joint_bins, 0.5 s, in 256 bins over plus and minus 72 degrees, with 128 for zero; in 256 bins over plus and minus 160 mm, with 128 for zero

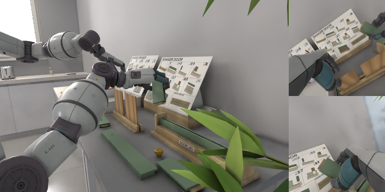R joints 39 13 -38 108 -33 -70 108, 786 -15 209, 78 34 -52, 55 -78 31, 49, tips 22 23 153, 30 92 154, 6 93 155. L joints 77 58 -67 115 46 -74 57, 692 245 205, 2 0 -100, -100 0 -2, 24, tips 21 -35 153, 30 -79 154, 6 -80 154. Torso joints 540. Base. Camera 347 -731 342, 45 87 -21, 88 -47 -4

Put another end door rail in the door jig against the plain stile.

121 122 127 114 81 116 205 74 128 128 128 128 128 128 128 128 128 128 128 128 128 128 128 128 53 128 127 128 128 128 128 128 128 128 127 128 128 128
